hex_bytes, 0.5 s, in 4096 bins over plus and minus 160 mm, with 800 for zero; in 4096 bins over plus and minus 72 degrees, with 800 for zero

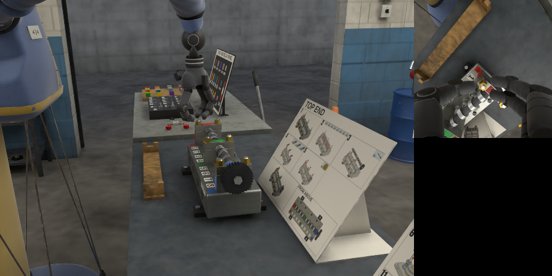R -41 338 1225, 1 100 0, 63 -1 78, 26, tips 0 -25 159, 15 23 160, -15 24 160. Base. Camera 513, -1 31 95, 100 2 0

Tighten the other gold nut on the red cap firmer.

7438BD7497FD8086C5D3C800800800800800800800800800800800800
